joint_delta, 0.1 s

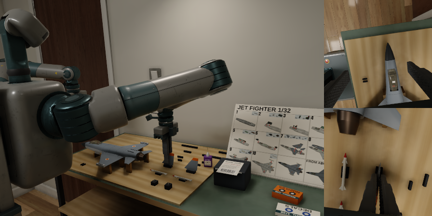R joints 104 36 -118 111 -87 67 -18, 558 -184 844, 0 0 -100, 100 0 0, 7. L joints 124 59 -116 130 -75 82 -24, 454 299 991, 0 1 -100, 100 0 0, 128. Torso joints 647. Base. Camera -350 -816 1315, 80 57 -20, 57 -82 -6

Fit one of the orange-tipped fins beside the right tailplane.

R500501500500501501499497 B500500500
